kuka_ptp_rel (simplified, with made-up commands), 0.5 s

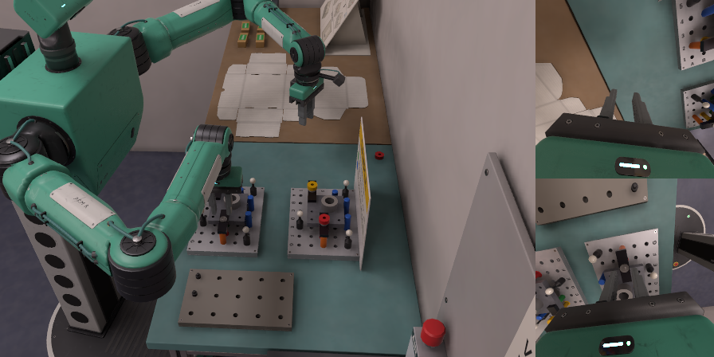R joints 92 31 -94 124 -91 87 -6, 426 -66 967, 0 0 -100, -98 -17 0, 26. L joints 98 57 -96 107 94 -89 30, 563 306 1003, 0 0 -100, -34 -94 0, 29. Torso joints 628. Camera 790 -939 1886, -20 72 -66, 97 24 -3

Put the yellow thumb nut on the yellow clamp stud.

R: PTP_REL {A1 0.35, A2 0.02, A3 0.52, A4 -0.08, A5 0.66, A6 0.41, A7 -0.13}
L: PTP_REL {A1 0.40, A2 -0.04, A3 0.23, A4 -0.16, A5 0.39, A6 -0.50, A7 -0.11}
SET_torso({t1 48.8})
